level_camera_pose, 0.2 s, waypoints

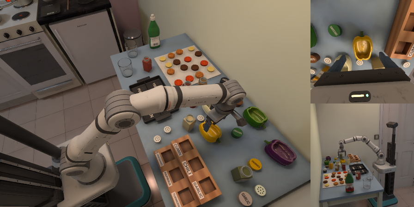R 234 658 327, 0 100 -1, -83 -1 -56, 103. Base. Camera 787, -6 83 56, 100 7 0
R558665332500600499417499444103 B500500500

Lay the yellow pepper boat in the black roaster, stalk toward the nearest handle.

R559666332499600500416499445103
